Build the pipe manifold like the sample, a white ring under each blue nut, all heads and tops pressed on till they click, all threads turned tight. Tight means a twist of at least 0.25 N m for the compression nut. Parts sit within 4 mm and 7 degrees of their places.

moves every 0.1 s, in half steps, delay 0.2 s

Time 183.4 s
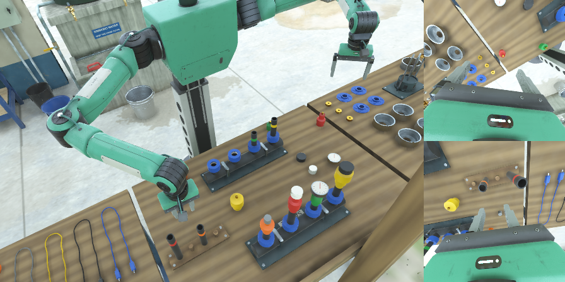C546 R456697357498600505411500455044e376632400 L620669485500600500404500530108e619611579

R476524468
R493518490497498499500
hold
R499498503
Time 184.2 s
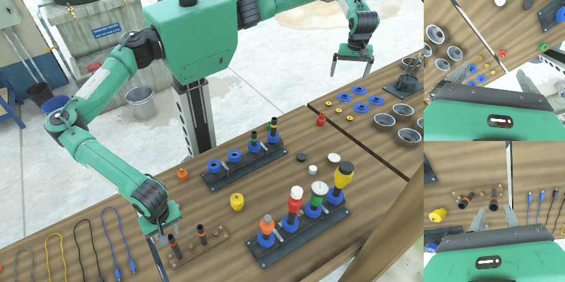C546 R446702343500600500413500451044e374633401 L620669485500600500404500530108e619611579

R502498503
hold
hold
hold
R497518502
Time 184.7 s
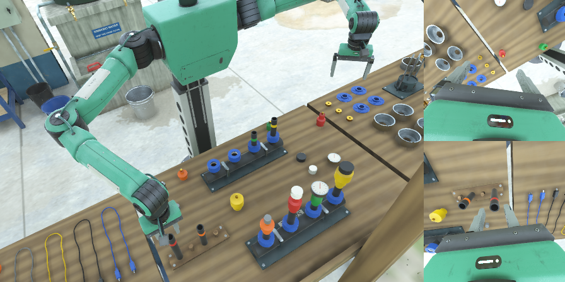C546 R446702343500600500413500451044e374633401 L620669485500600500404500530108e619611579

R497536502e511506495
R497546502e511514498
R498540501e512514496
R499526503e509510499
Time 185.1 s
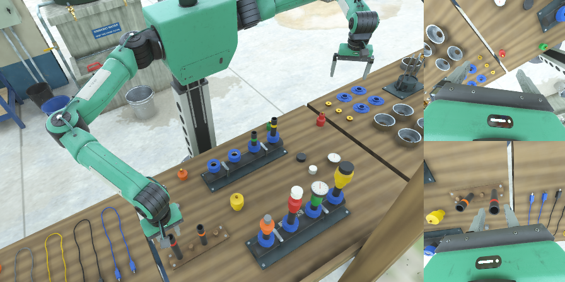C546 R446707343500600500413500451044e375634401 L620669485500600500404500530108e619611579

hold
hold
R497498502500500500475
hold
